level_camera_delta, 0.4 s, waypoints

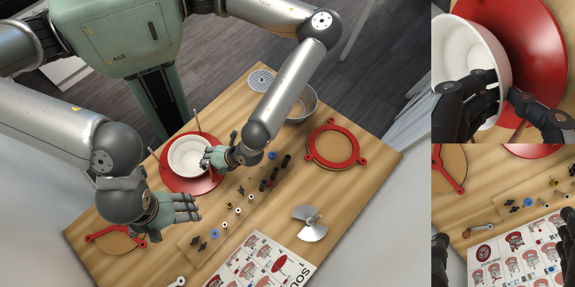R -161 589 87, 0 100 0, 93 -1 37, 126, tips 0 -75 145, 23 74 147, 0 74 147, -23 74 147. L -77 807 310, -53 83 20, 77 56 -30, 0, tips 0 12 143, 23 -9 145, 0 -4 145, -23 -8 146. Base. Camera 873, -6 90 43, 100 7 0

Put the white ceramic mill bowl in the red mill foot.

L500500500500500501504t500504500i500496500m500497500r500497500 B500500500
